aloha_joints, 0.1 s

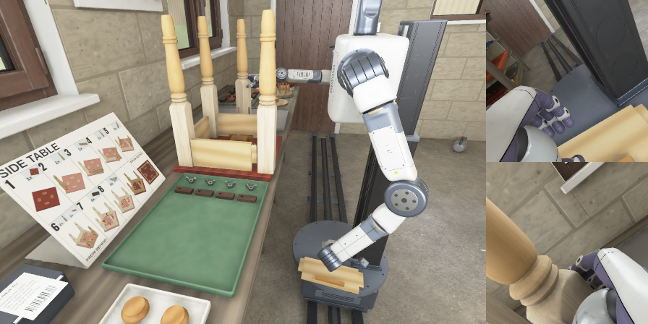R joints -16 65 14 110 96 -18 50, 554 -372 988, 50 83 -25, 86 -51 2, 54, tips 15 11 125, 21 80 125, 4 80 125, -13 80 121, -27 80 109. L joints -29 24 -15 66 85 -61 -135, 47 212 418, -11 -21 -97, 10 97 -22, 36, tips 15 -22 125, 21 -72 125, 4 -73 125, -13 -73 122, -28 -75 109. Torso joints 644. Base. Camera 218 1009 1284, 22 -85 -47, -97 -23 -3
[-0.504, 0.417, -0.259, 1.145, 1.478, -1.058, -2.357, 0.37, 0.015, -0.022, 0.125, 0.021, -0.072, 0.125, 0.004, -0.073, 0.125, -0.013, -0.073, 0.122, -0.028, -0.075, 0.109, -0.282, 1.132, 0.238, 1.918, 1.670, -0.312, 0.875, 0.56, 0.015, 0.011, 0.125, 0.021, 0.080, 0.125, 0.004, 0.080, 0.125, -0.013, 0.080, 0.121, -0.027, 0.080, 0.109, 0.644, 0.000, 0.000, 0.000]

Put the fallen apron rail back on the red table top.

[-0.505, 0.417, -0.259, 1.146, 1.478, -1.059, -2.357, 0.37, 0.015, -0.021, 0.125, 0.021, -0.072, 0.125, 0.004, -0.072, 0.125, -0.013, -0.073, 0.122, -0.028, -0.075, 0.109, -0.282, 1.132, 0.238, 1.918, 1.670, -0.312, 0.875, 0.43, 0.015, 0.012, 0.125, 0.021, 0.080, 0.126, 0.004, 0.081, 0.125, -0.013, 0.081, 0.121, -0.027, 0.080, 0.109, 0.644, 0.000, 0.000, 0.000]
